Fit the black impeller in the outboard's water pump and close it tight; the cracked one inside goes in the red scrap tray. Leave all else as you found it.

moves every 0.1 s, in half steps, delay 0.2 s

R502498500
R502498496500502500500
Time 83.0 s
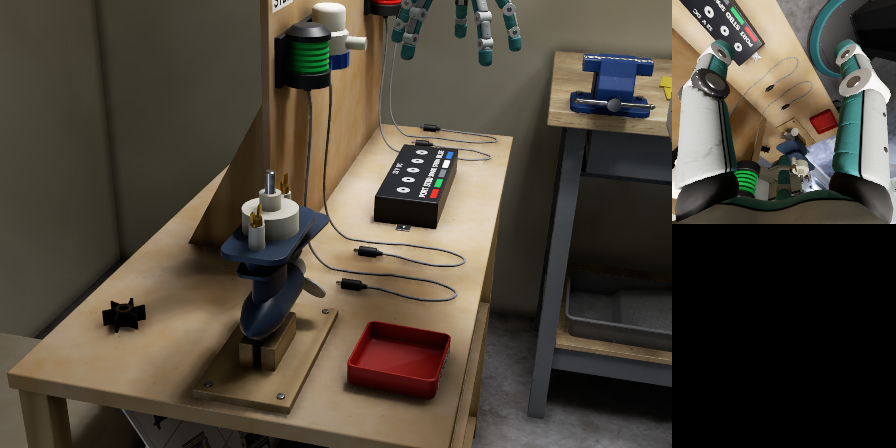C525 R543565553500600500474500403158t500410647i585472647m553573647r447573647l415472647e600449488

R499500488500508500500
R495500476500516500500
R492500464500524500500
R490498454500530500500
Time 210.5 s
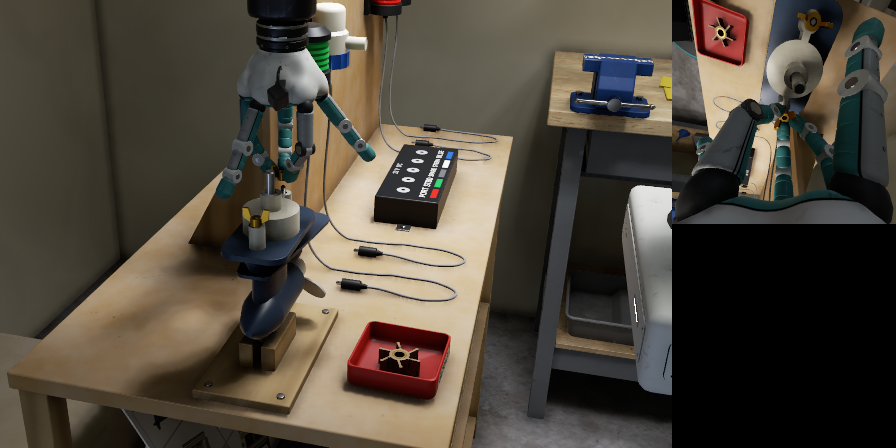C525 R485591492500600500441500581011t500487647i601467639m508511647r492510647l395466636e572484463

hold
R504500502502502502500
R504502502504502504500
R504504500504500504500
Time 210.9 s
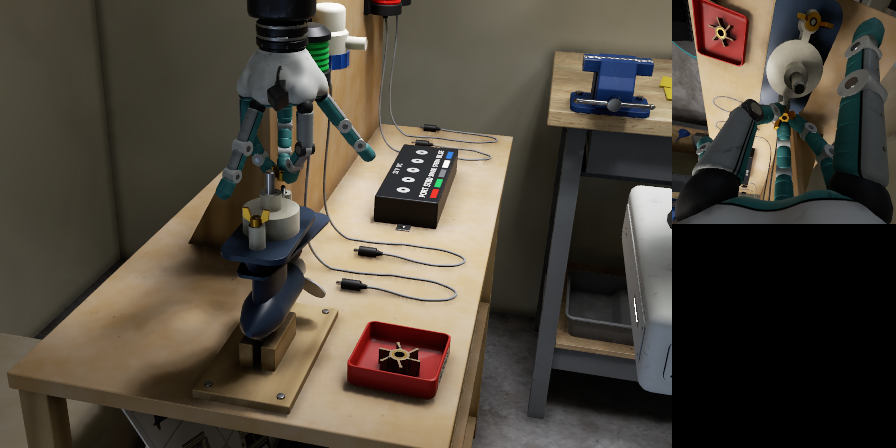C525 R485591493500600501441499581011t500487647i601467639m508511647r492510647l395466636e572484463

R504504500504500504500
R504506500
R504508500
R502508502
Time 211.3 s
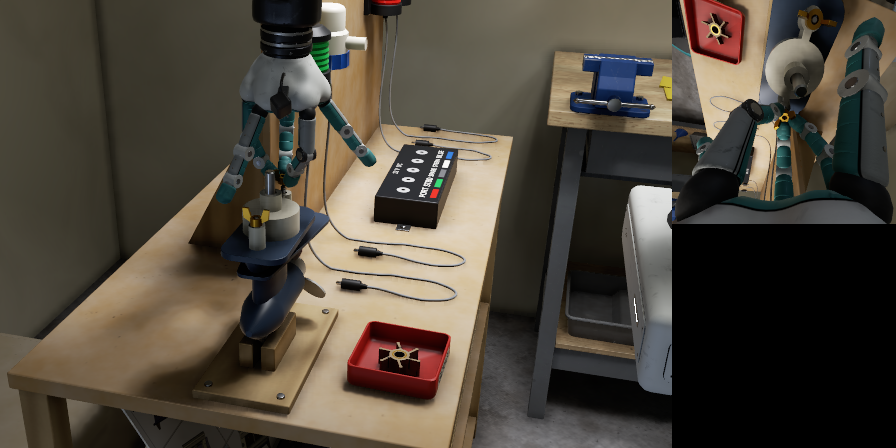C525 R485593492497600503442496581011t500487647i601467639m508511647r492510647l395466636e573483462

R502508502
hold
hold
Ri505498496m498496497r501497498
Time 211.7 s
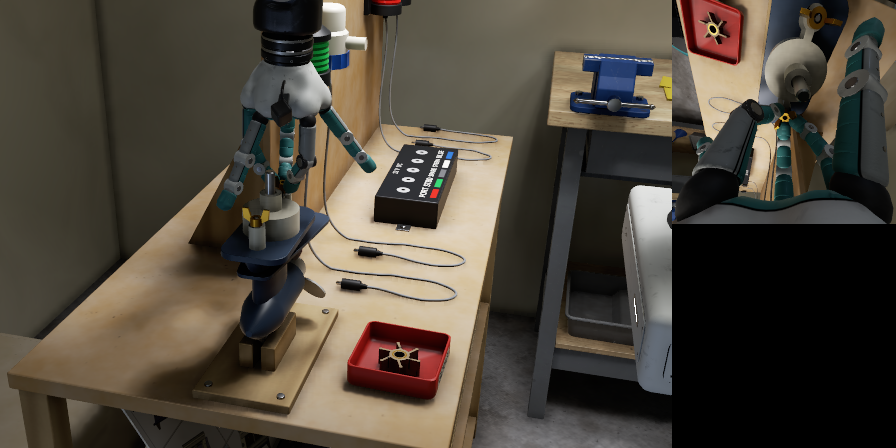C525 R485595493497600503442496581011t500488647i601467639m508512647r492511647l395466636e572483462

hold
hold
Rm498496498r502497498
hold
hold
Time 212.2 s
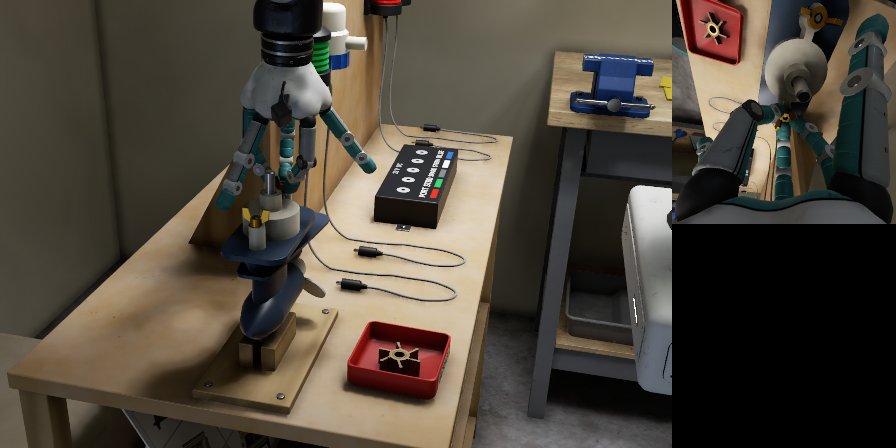C525 R485595493497600503442496581011t500488647i604466637m509512647r492511647l395466636e572483462

Rt500501499i501500499m499498499r501498499l499500499
Rt500499500i500500501m500500499r499500500l499500500
Rm500501500
Rt500499500i501500499m500501500r499501500l499500499
Rt500499500m501501500
Rt500498500r499501500l501500501
Rt500495500m503503499r497504499l501500501
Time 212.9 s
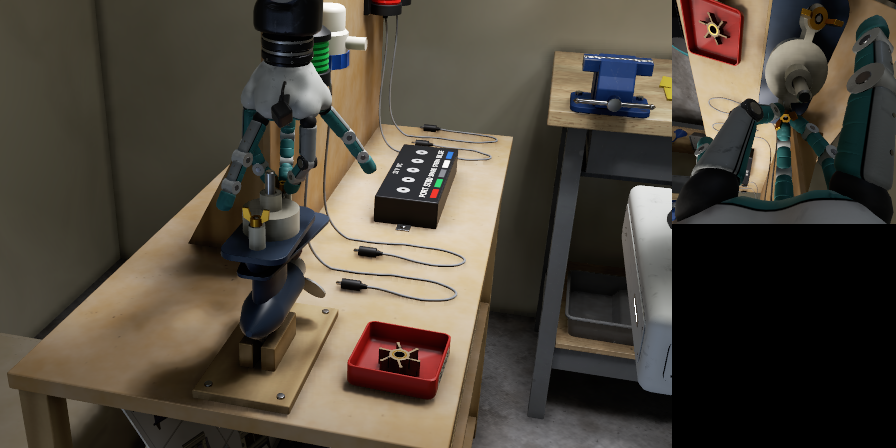C525 R485595492497600503442496581015t500486647i604466637m509514647r491512647l395466636e572483462

Rt500491500i504498497m505506500r495506500l496498497
Rt500489500i506498495m506508500r494509500l494498495
Rt500488500i507498494m507510500r493510500l495498496
Rt500488500m507510500r493510500l496499496
Rt500492500m505506500r495507500l496499496
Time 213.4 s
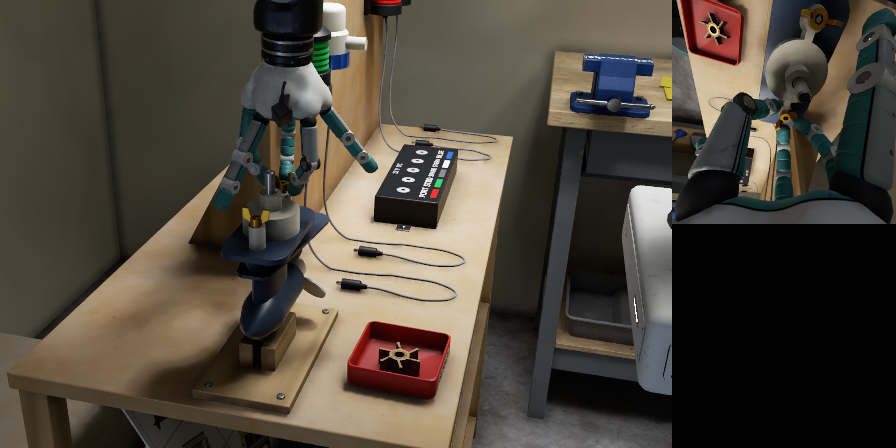C525 R485595492497600503442496581031t500477647i608465633m514520647r486519646l392465634e572483462

Ri504499496m502503500
hold
R498498506
R495496512498500498500i502499498
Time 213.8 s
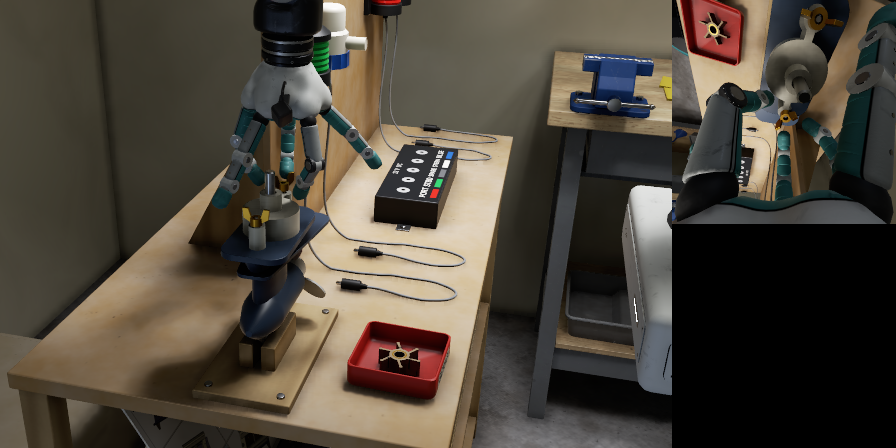C525 R485595492497600503442496581050t500467647i610465632m519527646r481527646l388464630e572483462

R491496516496500496500
R489496517494498496500
R488496511i504499496
R488496503
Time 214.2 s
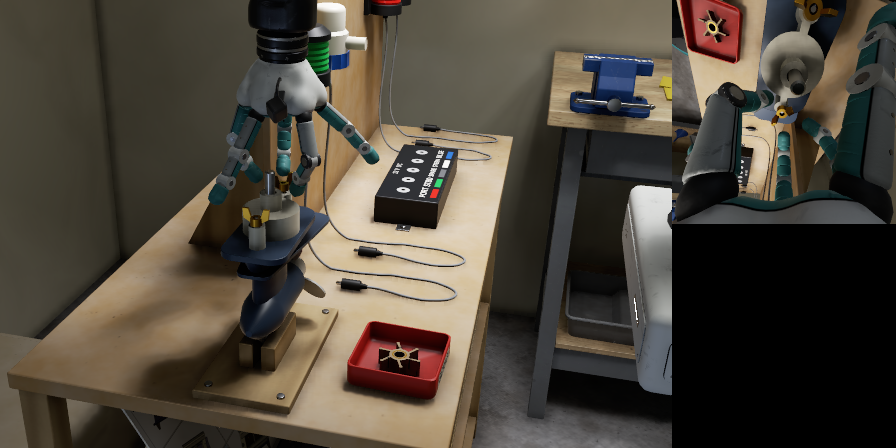C525 R483594495499600501442499581050t500467647i609465632m519527646r480527646l387463629e569485464

R484496499
R478498503i502499497
R479500513
R483500525
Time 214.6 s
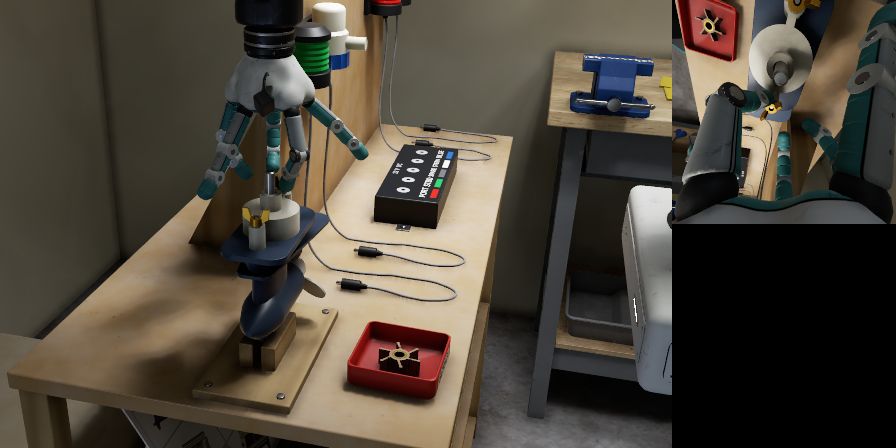C525 R480594495500600500441500581050t500467647i610465632m519527646r480527646l387463629e566487465

R493498532i502499498
R510498534500502500500t500504499i502499498
R527500529t500505499
R543500518t500504499
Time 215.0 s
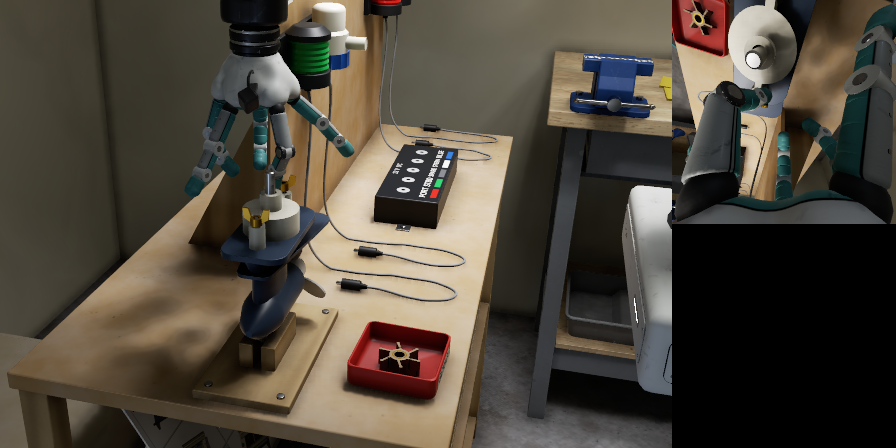C525 R476594500500600500441500581052t500464647i608465634m519527646r480527646l387463629e563489468

R542498500
R533500480
R517502467t500496501
R498502464
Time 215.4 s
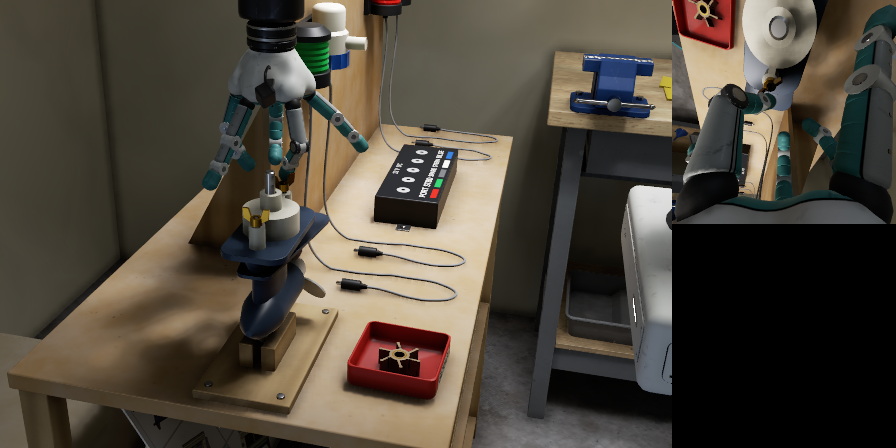C525 R483594502500600500442500582047t500472645i608465634m519527646r480527646l387463629e568486467

R483500473t500495501
R471498485t500495501
R466498502t500496501
R471500517
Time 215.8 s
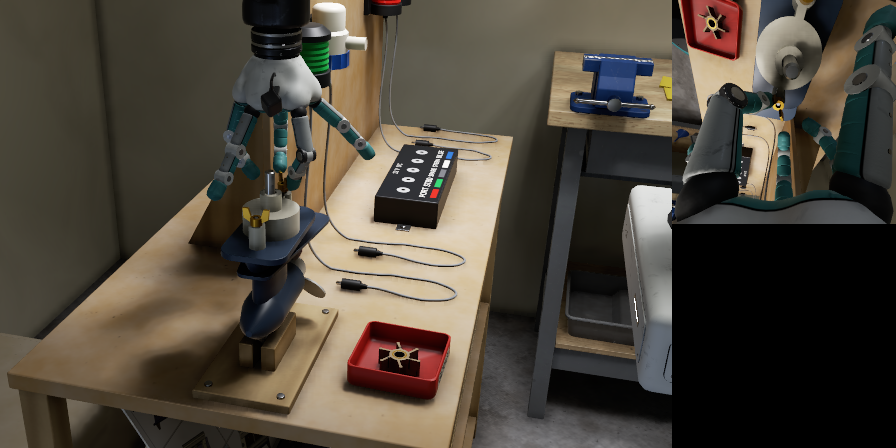C525 R482594496500600500442500581050t500467646i608465634m519527646r480527646l387463629e567487465

R487498529t500501500
R504498536t500503500
R520498533t500505499
R537500524t500506499
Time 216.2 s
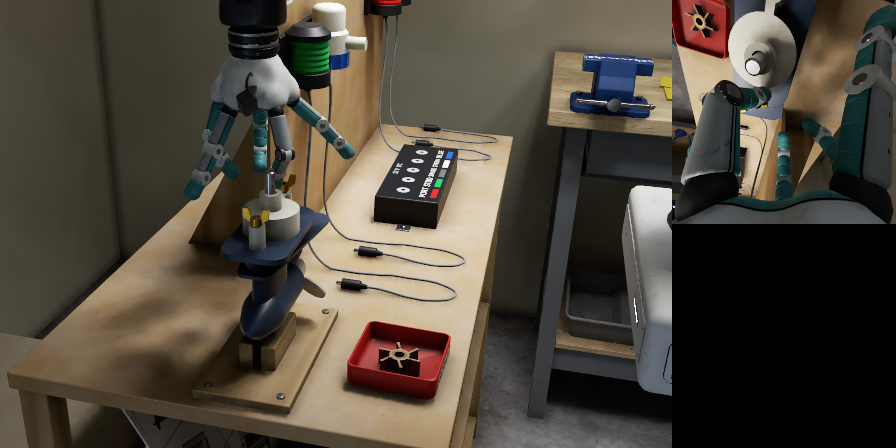C525 R476594499500600500442500581054t500462648i608465634m519527646r480527646l387463629e563489467

R547502512
R540500490i504499496
R527500475
R511500469t500496501
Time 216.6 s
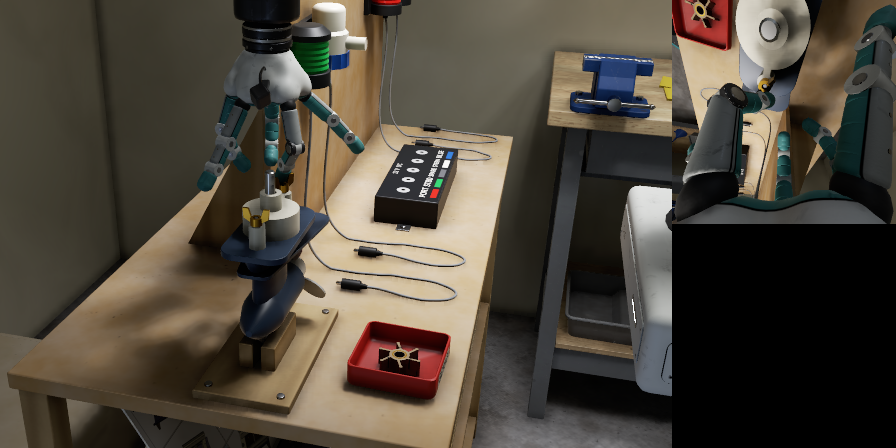C525 R482594503500600500442500582047t500471646i608465634m519527646r480527646l387463629e568486467

R499500474t500495501
R493500480t500495501
R493500488t500495501
Rt500496501
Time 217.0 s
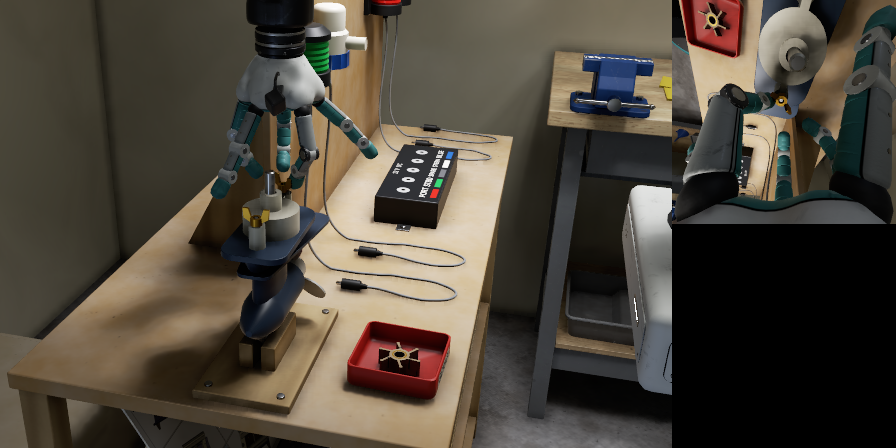C525 R483594497500600500442500581049t500469646i608465634m519527646r480527646l387463629e568486465

hold
hold
Rt500501500
hold
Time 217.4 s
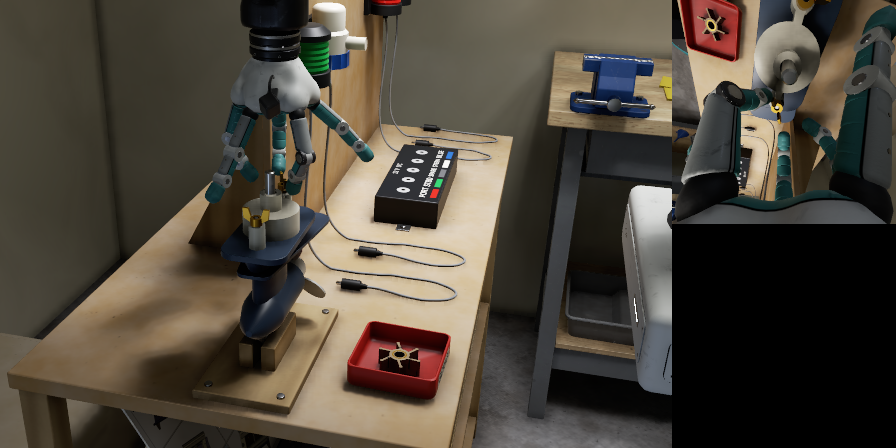C525 R483594496500600500442500581051t500465647i608465634m519527646r480527646l387463629e568486465

Rt500502500
R502498500t500502500
Rt500502500
Rt500503500
hold
R498498500t500503499
R490498496
R482498499
R476498503
R479498513
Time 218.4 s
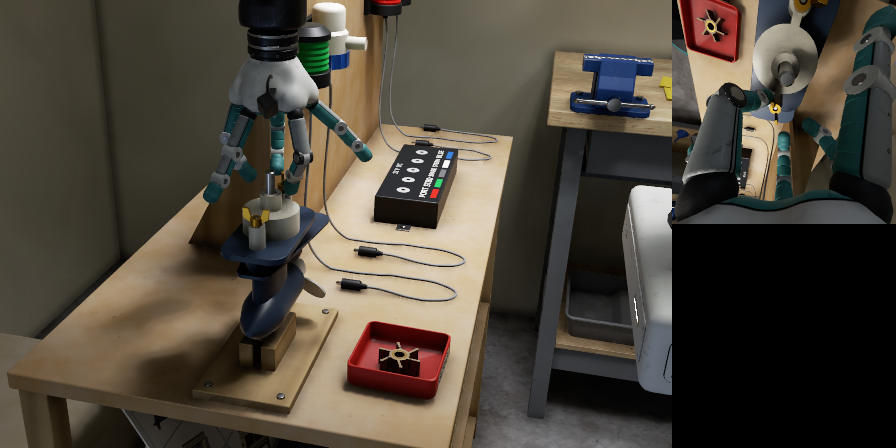C525 R481594495500600500442500581051t500466647i608465634m519527646r480527646l387463629e566487465

R483498525t500503498
R496500534
R512500536
R529498527t500505498
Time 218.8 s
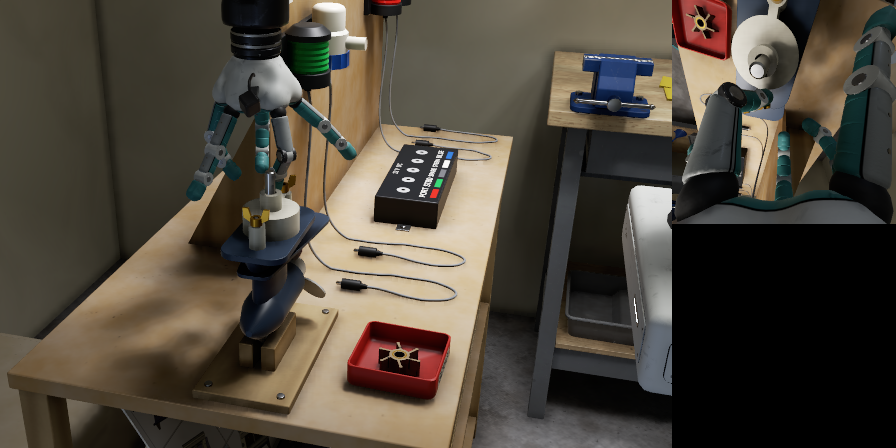C525 R476594499500600500442500581051t500465647i608465634m519527646r480527646l387463629e563489467

R541498514t500503499i504499497
R540498496t500502500
R531502477t500497501
R515502467t500495502i503499497
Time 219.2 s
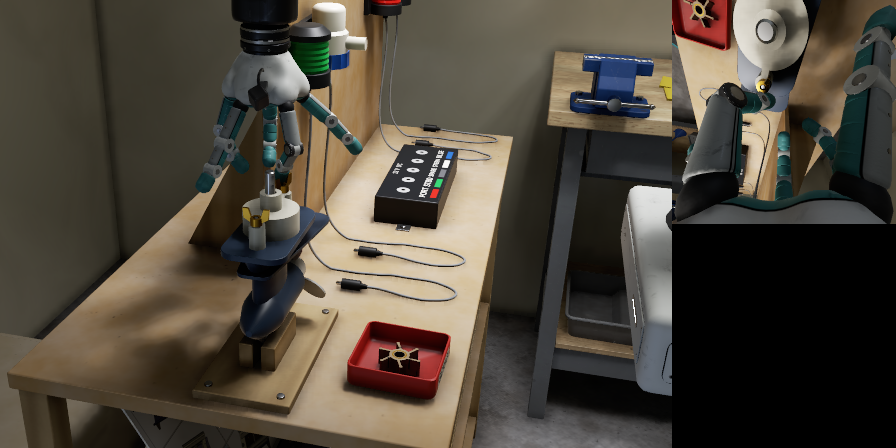C525 R481594503500600500442500582047t500472644i609465633m519527646r480527646l387463629e567487467

R496502464t500493503
R479500473t500493503
R467500487t500494502
R468500505t500496501
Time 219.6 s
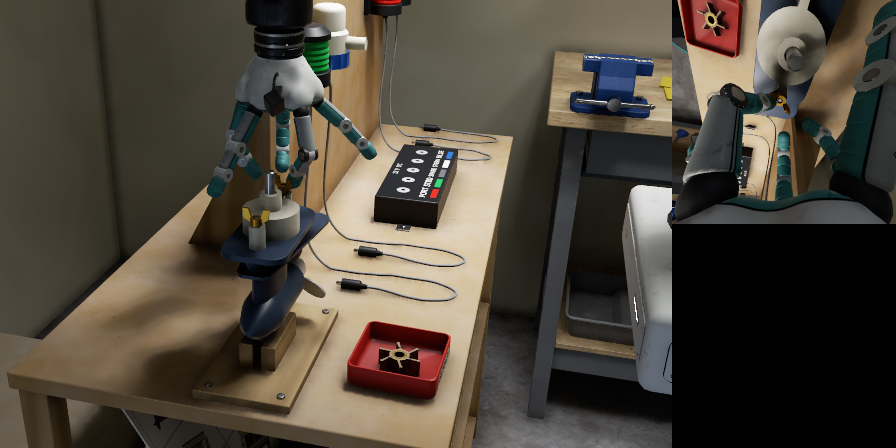C525 R483595497500600500442500581049t500469646i612464630m519527646r480527646l387463629e567486465

R477500523
R493498532t500502500
R510498536t500504499
R527500529t500506499
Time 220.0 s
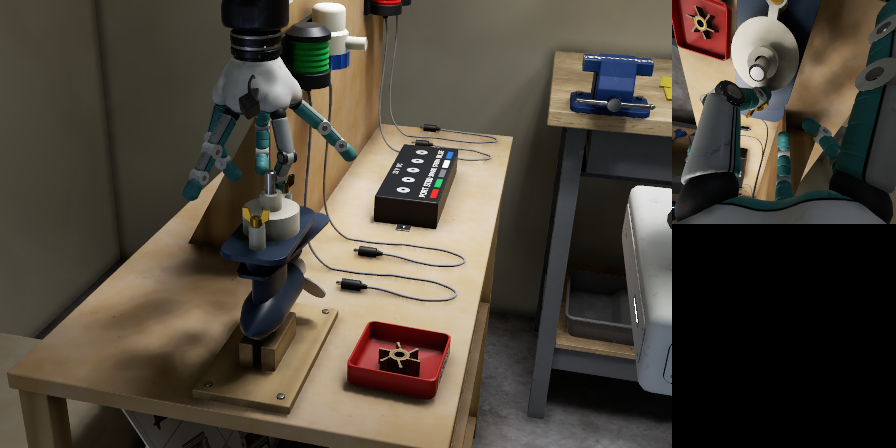C525 R476595498500600500442500581054t500461648i613464629m519527646r480527646l387463629e563489467

R545502518t500506498
R550500506
R537500484
R519502467
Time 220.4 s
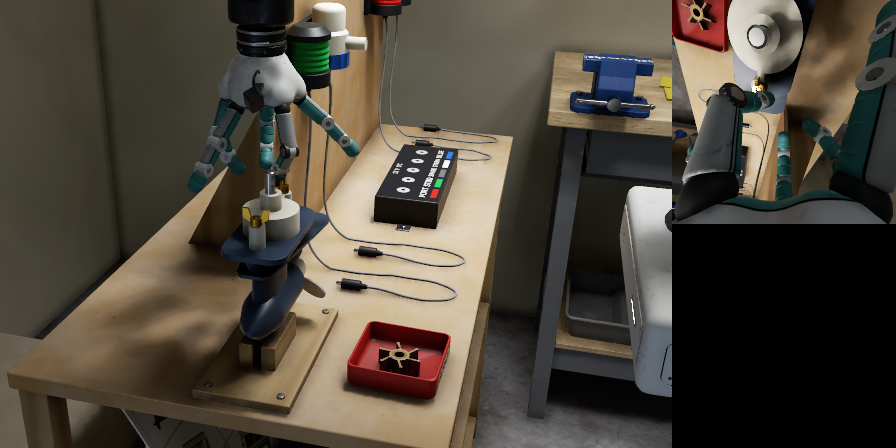C525 R481595503500600500443500582048t500471645i613464629m519527646r480527646l387463629e567487468

R498502462t500496502
R481500471t500495502
R469500485t500495502
R468500501t500496501
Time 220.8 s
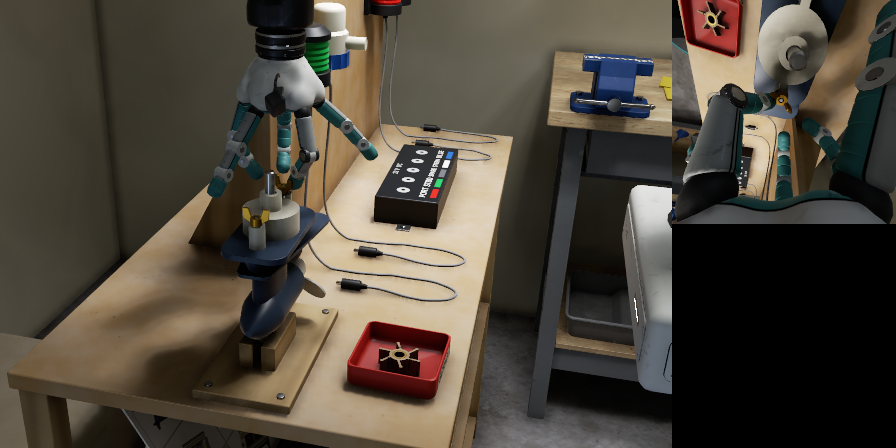C525 R483595497500600500442500581048t500470646i613464629m519527646r480527646l387463629e567486465

R477498515
R487498523t500501500
R497498524t500503499
R503498524t500506498
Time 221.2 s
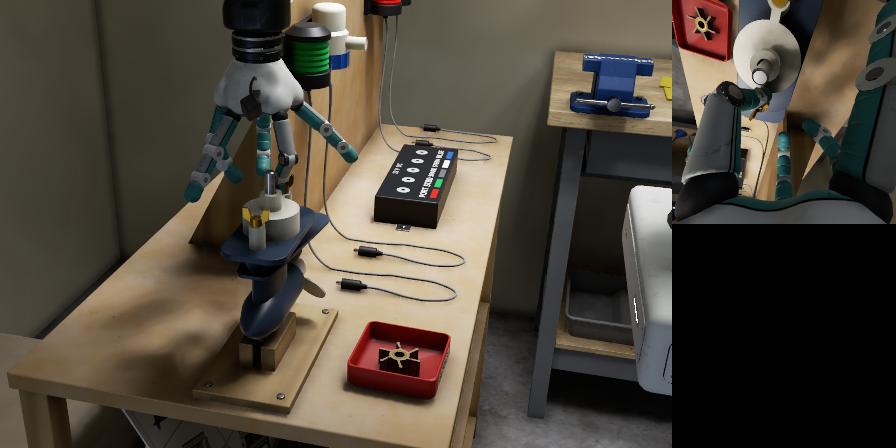C525 R477595497500600500442500581054t500462648i613464629m519527646r480527646l387463629e563489467

R509498524t500508498
R513498521t500510497
R517498519t500512497
R517500519t500513496
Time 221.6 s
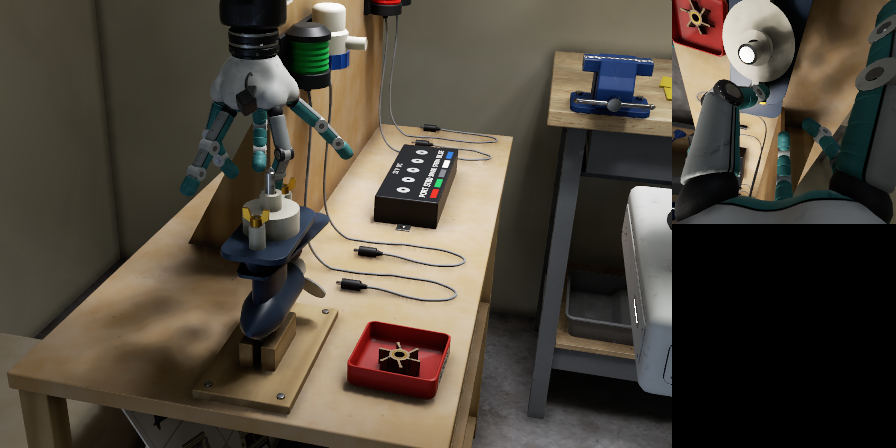C525 R476595500500600499442500582055t500459648i613464629m519527646r480527646l387463629e563489468

R517500517t500513496
Rt500515496
Rt500515495
Rt500516495
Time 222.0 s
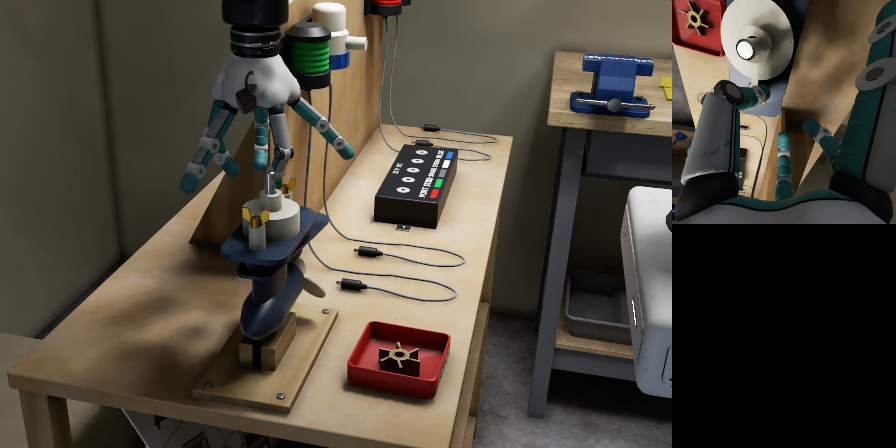C525 R476595500499600499444500583054t500461648i613464629m519527646r480527646l387463629e564489468

R513500515t500517494
R509500514t500518494
R504498508t500518493
R500494504t500519493
